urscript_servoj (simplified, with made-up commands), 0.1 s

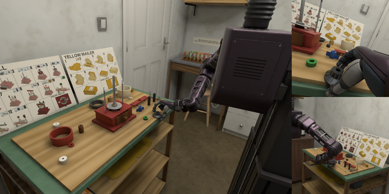R joints 33 61 -101 120 -47 -74 145, 382 -201 29, 56 25 -79, 80 -42 43, 52, tips 13 -8 104, 18 57 105, 3 57 105, -8 34 56, -17 33 50. Torso joints 720. Base. Camera 113 593 523, 35 -83 -43, -91 -41 5
servoj([0.5685, 1.0678, -1.7658, 2.0898, -0.8133, -1.2999, 2.5389])
rq_move(90)
set_thumb([0.013, -0.008, 0.104])
set_index([0.018, 0.057, 0.105])
set_middle([0.003, 0.057, 0.105])
set_ring([-0.008, 0.034, 0.056])
set_little([-0.017, 0.033, 0.050])
set_torso([0.720])
set_base([0.000, 0.000, 0.0000])

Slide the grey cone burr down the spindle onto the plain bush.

servoj([0.5676, 1.0682, -1.7658, 2.0891, -0.8137, -1.2982, 2.5394])
rq_move(114)
set_thumb([0.012, 0.000, 0.105])
set_index([0.019, 0.053, 0.106])
set_middle([0.002, 0.053, 0.106])
set_base([0.000, 0.000, -0.0001])
